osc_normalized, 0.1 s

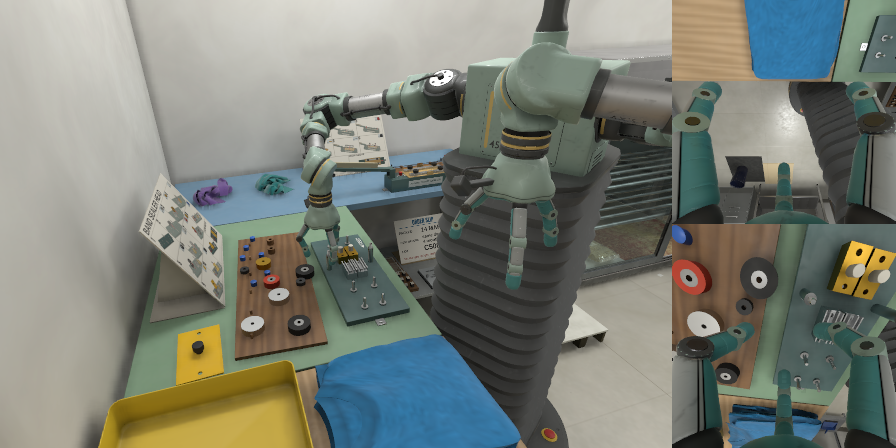R 345 -381 112, -1 0 -100, -65 76 0, 75, tips 0 -46 147, 39 23 147, -39 23 147. L 435 122 360, 0 0 -100, 0 -100 0, 142, tips 0 82 147, 71 -41 147, -71 -41 147. Base. Camera 971 299 674, -63 -63 -46, -69 72 -4

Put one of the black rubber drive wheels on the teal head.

[0.015, -0.094, -0.067, 0.002, 0.002, 0.044, -0.07, 0.000, 0.000, 0.000, 0.000, 0.000, 0.000, -0.006, -0.001, 0.000, 0.000, 0.000, 0.000, 0.000, 0.000, 0.000, -1.00, 0.000, 0.000, 0.000, 0.000, 0.000, 0.000, 0.000, 0.000, 0.000, 0.000, 0.000, 0.000]
